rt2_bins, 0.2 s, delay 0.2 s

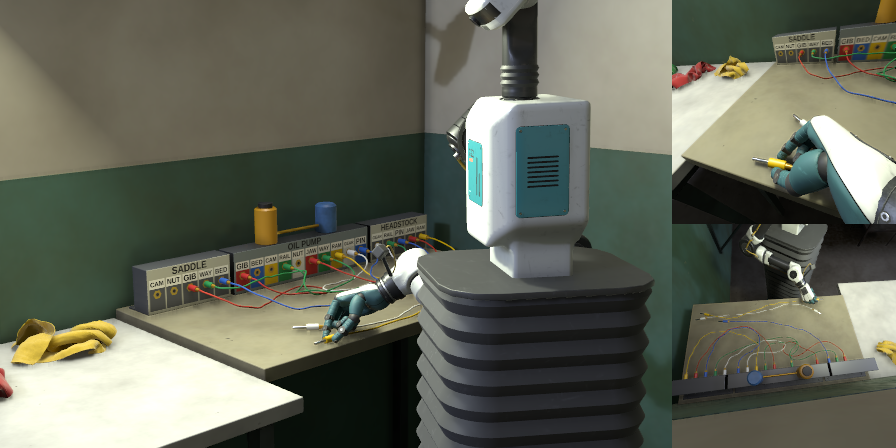R 295 -268 833, 56 43 -71, 59 -80 -1, 4, tips 16 33 124, 16 60 126, 7 44 74, -10 40 66, -21 39 60. Base. Camera 539 1568 1442, -13 -97 -20, -99 14 -1

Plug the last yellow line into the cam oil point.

0 128 128 128 128 128 128 255 129 136 126 129 121 125 128 128 126 128 128 126 128 128 126 128 128 128
